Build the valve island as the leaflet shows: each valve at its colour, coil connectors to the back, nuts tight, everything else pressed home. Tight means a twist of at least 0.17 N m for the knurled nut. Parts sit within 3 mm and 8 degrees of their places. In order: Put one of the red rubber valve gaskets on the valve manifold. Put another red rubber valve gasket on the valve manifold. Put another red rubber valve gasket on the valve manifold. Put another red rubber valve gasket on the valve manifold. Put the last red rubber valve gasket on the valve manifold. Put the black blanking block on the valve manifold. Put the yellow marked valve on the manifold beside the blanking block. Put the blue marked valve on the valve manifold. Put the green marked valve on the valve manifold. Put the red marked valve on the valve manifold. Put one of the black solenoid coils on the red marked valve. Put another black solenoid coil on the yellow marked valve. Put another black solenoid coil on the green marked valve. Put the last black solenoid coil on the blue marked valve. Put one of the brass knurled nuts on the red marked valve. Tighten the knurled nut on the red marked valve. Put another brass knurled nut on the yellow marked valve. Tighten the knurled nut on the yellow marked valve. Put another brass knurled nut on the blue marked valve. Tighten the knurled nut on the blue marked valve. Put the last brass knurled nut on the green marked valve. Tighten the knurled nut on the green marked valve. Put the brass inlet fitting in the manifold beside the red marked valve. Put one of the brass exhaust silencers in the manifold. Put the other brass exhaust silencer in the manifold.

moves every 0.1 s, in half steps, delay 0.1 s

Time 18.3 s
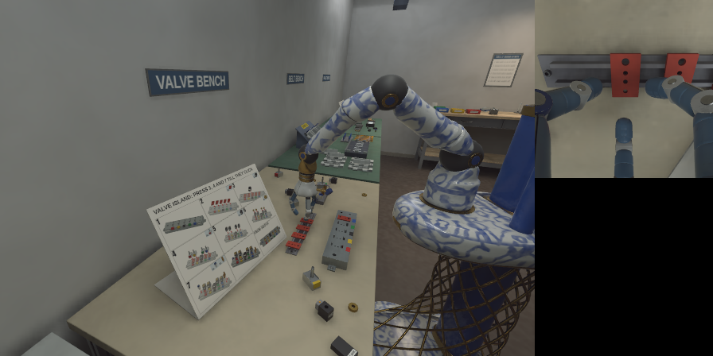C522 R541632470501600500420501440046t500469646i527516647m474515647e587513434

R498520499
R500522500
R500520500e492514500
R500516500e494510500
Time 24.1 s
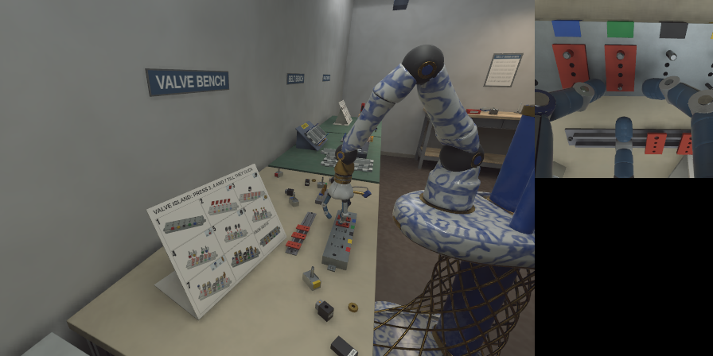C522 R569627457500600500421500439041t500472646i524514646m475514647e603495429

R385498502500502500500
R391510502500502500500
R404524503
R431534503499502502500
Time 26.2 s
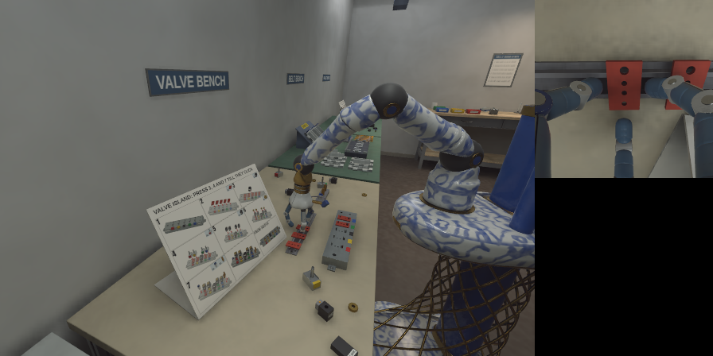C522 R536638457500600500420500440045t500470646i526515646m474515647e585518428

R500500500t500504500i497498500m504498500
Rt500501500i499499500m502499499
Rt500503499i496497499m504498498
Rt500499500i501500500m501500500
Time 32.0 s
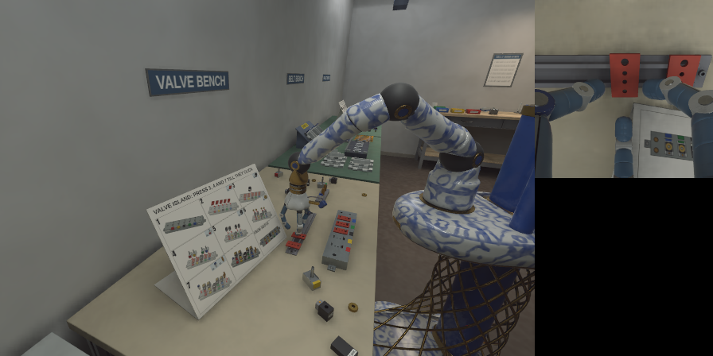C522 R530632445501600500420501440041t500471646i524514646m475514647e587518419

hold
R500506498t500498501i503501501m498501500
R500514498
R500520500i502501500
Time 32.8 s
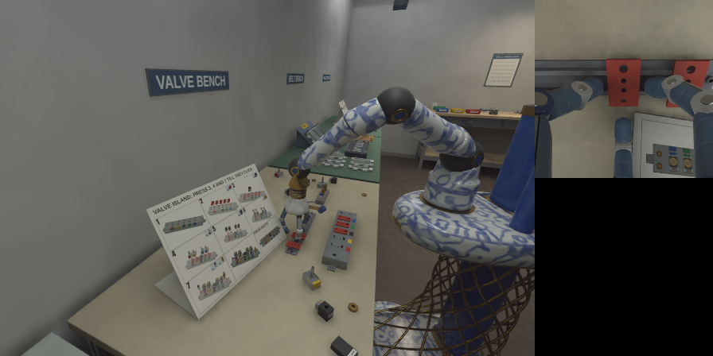C522 R530637444500600500420500440045t500469647i526515646m473515647e585520419

Rm500501500
hold
hold
Rt500505500i496498500m505498500
hold
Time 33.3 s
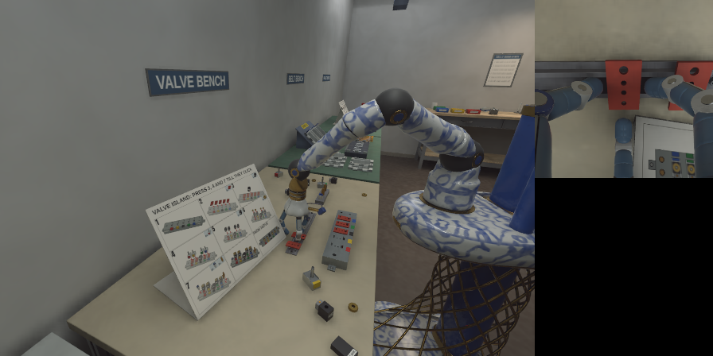C522 R530638445500600500420500440045t500469647i526515646m473515647e585521420

Rt500505500m505498500
Rt500501500m501499500
Rt500504499i496498499m505497499
Rt500504499
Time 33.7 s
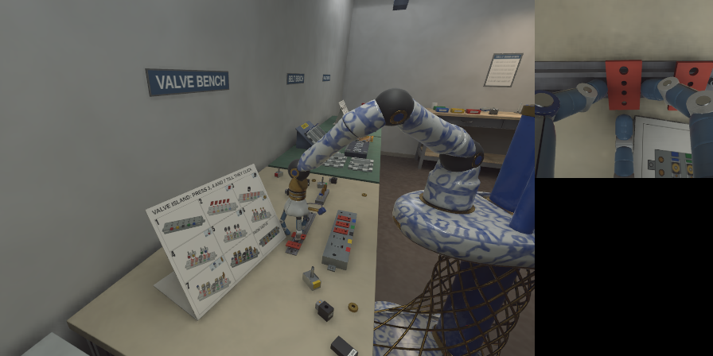C522 R530638444500600500420500440036t500474647i523513646m478513647e585521419

R502490500i496498499
R504474499t500504499i496497499m503498499
R519456495
R545444489t500504499i497496499
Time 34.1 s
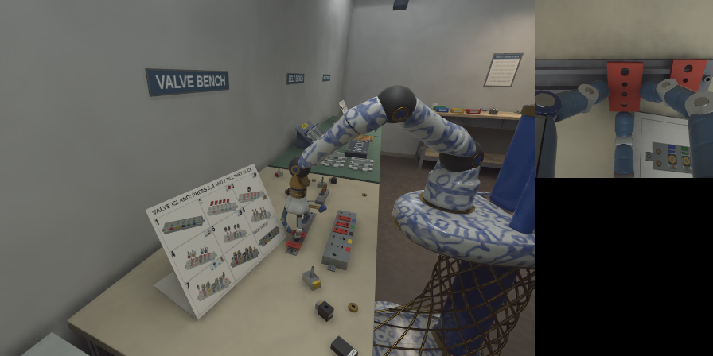C522 R531635444500600500420500440030t500476646i521513646m482510646e586519419

R573448480t500503499e556434478
R597464474i498497499
R604486470t500502499i499497499m499501500
R602502470
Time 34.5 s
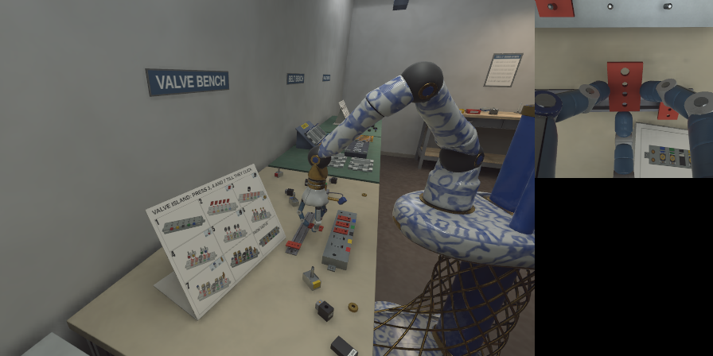C522 R547625440499600500420499440029t500476646i521513646m483510645e597505416

R587514476t500501500m498501501
R562520483t500502500i498497499m499500500
R534518489t500503499i496496498m501499499
R514508497
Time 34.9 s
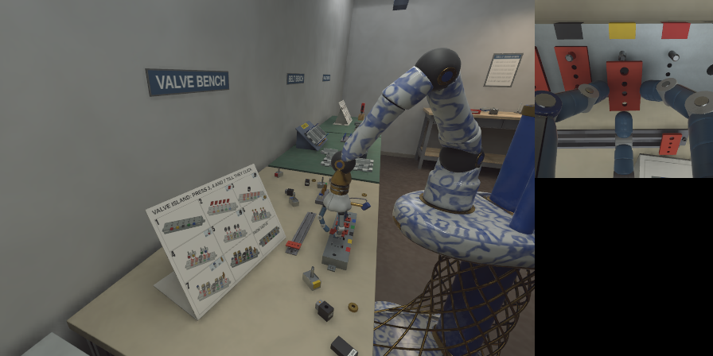C522 R563628435500600500420500440031t500476647i522513646m482510646e605498416

Rt500502499i497497499m501500500
Rt500502499
R500500500t500503499i497496499
R500502500
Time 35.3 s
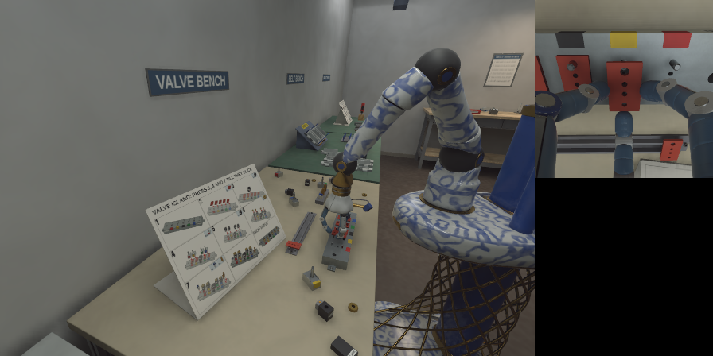C522 R564629435500600500420500440030t500476647i521513646m483510645e605498416

R502502500500498500500
R502504501
Ri498497499
R500504500t500502499m499500500
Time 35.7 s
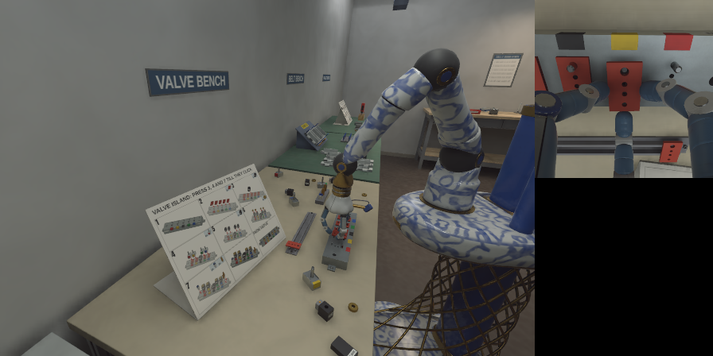C522 R565630435500600500420500440030t500476647i521513646m483510645e604498416

R500504500
R500504500
R500506500t500503499
R500508500i497496498m501500499
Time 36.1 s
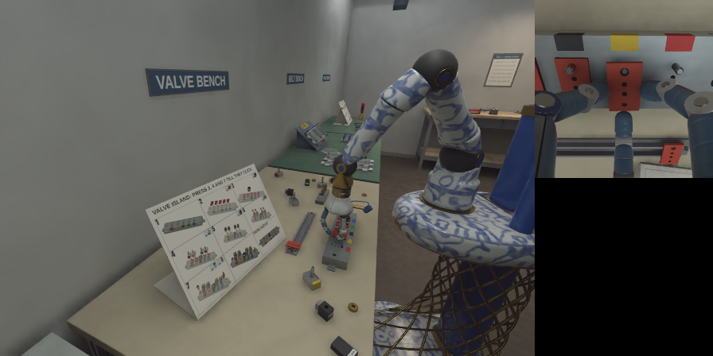C522 R565630435500600500420500440030t500476646i521513646m482510645e604499416

R500508500
R500506500
Ri497496499
hold
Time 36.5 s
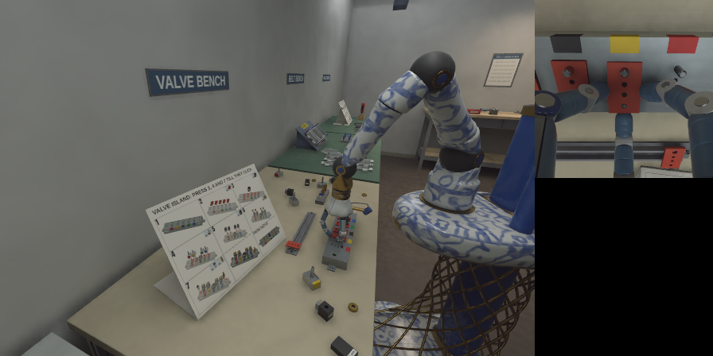C522 R565632435500600500420501440029t500476646i521513646m483510645e603500416

Rt500504499
hold
Rt500502499i499498499
Rt500499500i500500499
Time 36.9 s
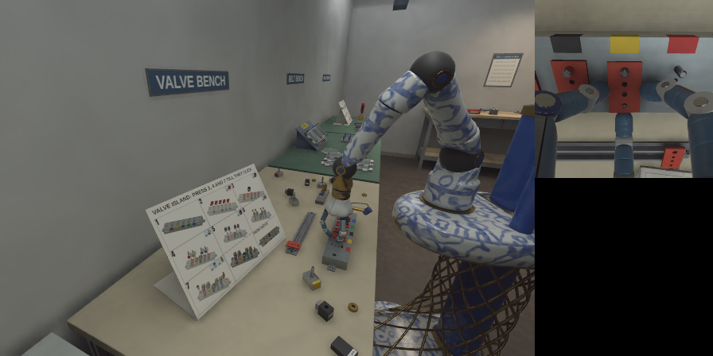C522 R565632435500600500420500440029t500476646i521513646m483510644e603500416

R500498500i501500500m499501500
Rt500498500i501501500m498501500
Rt500497500i502501500m497502500
Ri502501500
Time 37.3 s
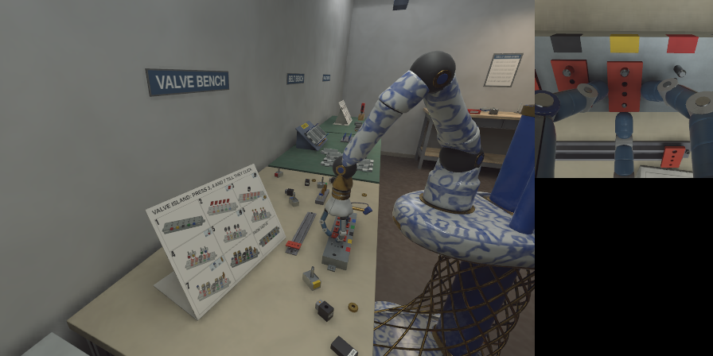C522 R565632435500600500420500440032t500474646i522514646m482511644e603500416

Rt500498500m497502501
Rm496502501
Rt500499500i501500500
Rm496502501
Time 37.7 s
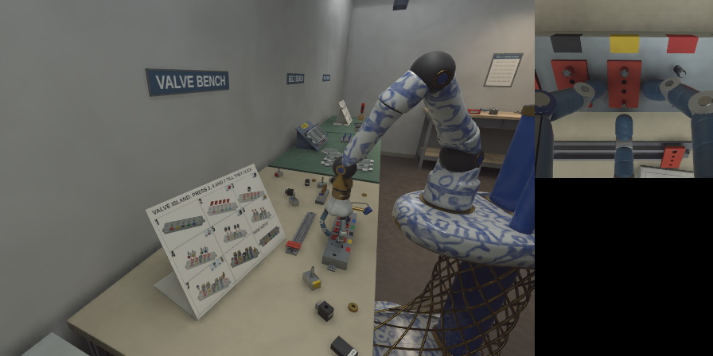C522 R565632435500600500420500440038t500472647i524515646m479513645e603500416

R500494500e504500491
R500482500m498501501
R500480500
hold
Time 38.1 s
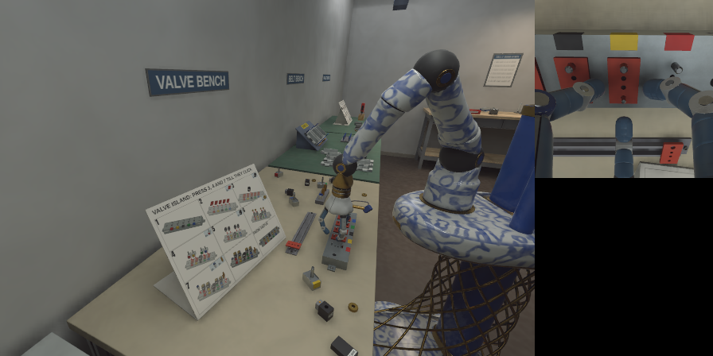C522 R564629435500600500420500440041t500471647i524515646m476514646e604499415

hold
R500500500
hold
R492492500t500498500i503501500m498501500
R475480498
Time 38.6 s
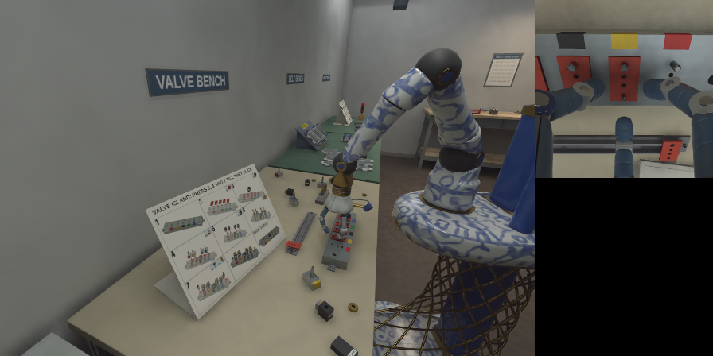C522 R565629435500600500420500440041t500471647i524515646m475514646e605498415

R450478496t500498500
R424486492
R403498491
R392506490
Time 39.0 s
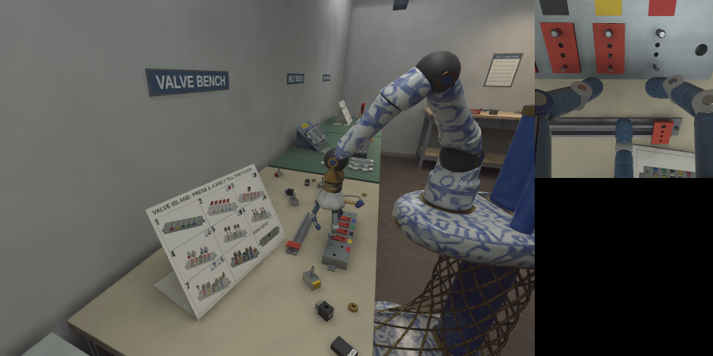C522 R554625434500600500420501440046t500469647i527516646m473515646e603501413

R393514492e446568491
R401520492
R419526491500502502500
R447528495
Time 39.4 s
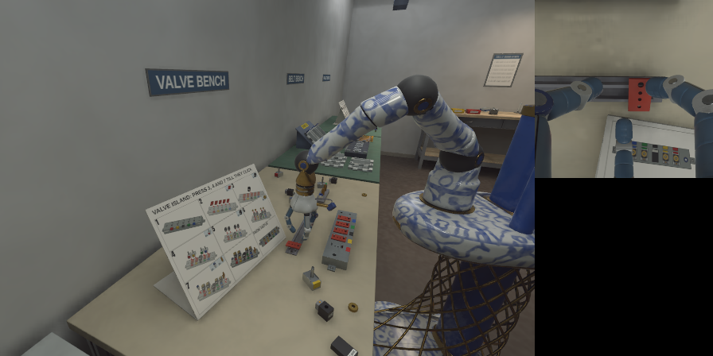C522 R532628432501600500420501440046t500469647i527516646m473515646e592515411

R470522497
R489512499
hold
hold
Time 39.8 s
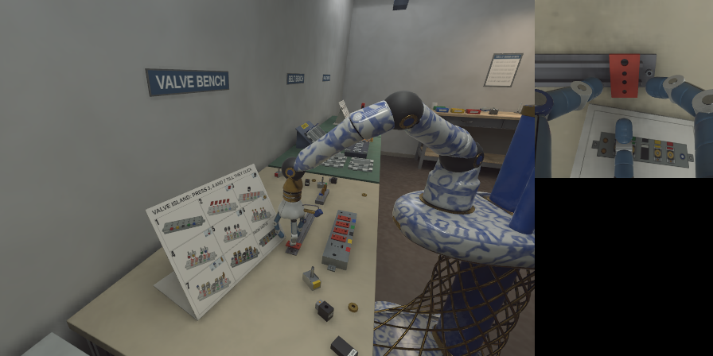C522 R524632431501600501420501440046t500469647i527516646m473515646e587522412

hold
R500506500
R500514500
R498520500
